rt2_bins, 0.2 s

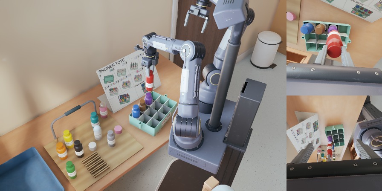R 279 -443 470, 8 38 -92, -98 21 0, 110. L 411 -117 312, 0 0 -100, -12 -99 0, 33. Base. Camera -168 1067 1412, 33 -63 -70, -89 -46 0

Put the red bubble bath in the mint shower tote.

0 128 128 128 128 128 128 0 125 98 121 128 128 128 205 128 128 128
